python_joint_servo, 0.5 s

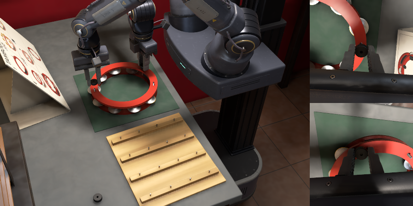R joints -16 47 25 124 -58 41 -102, 302 -10 860, 0 0 -100, -20 98 0, 24. L joints -19 50 1 89 -25 51 123, 500 49 893, 0 0 -100, 100 -8 0, 22. Torso joints 527. Camera 681 1041 1766, -27 -66 -70, -93 37 0
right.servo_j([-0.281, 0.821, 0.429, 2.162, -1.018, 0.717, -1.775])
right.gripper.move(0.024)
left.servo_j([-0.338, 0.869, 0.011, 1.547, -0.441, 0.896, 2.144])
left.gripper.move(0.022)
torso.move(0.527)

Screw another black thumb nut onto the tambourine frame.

right.servo_j([-0.281, 0.821, 0.431, 2.161, -1.015, 0.719, -1.775])
right.gripper.move(0.000)
left.servo_j([-0.345, 0.894, 0.005, 1.541, -0.442, 0.881, 2.157])
left.gripper.move(0.000)
